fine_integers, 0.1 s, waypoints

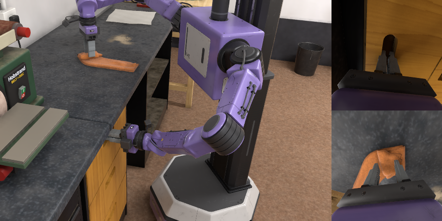R 469 -329 298, 0 0 -100, 13 -99 0, 42. L 490 56 130, 76 -64 -10, -8 6 -99, 10. Base. Camera 700 1095 876, -33 -79 -52, -93 36 5
46885,-32947,29835,-31334,-2078,29,4232,49018,5637,12984,-8354,18027,-16299,978,0,0,0

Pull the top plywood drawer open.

46865,-32952,30520,-31331,-2084,35,5195,49048,5622,13159,-8354,18067,-16254,3000,1,0,-9
